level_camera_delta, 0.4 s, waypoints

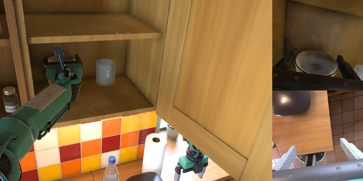R 280 776 709, 0 100 0, 92 0 40, 110. L -247 332 834, -34 -7 94, 94 0 34, 97. Camera 1041, 4 47 88, 100 -8 0

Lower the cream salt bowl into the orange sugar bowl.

R500500500 L497543509494500498495
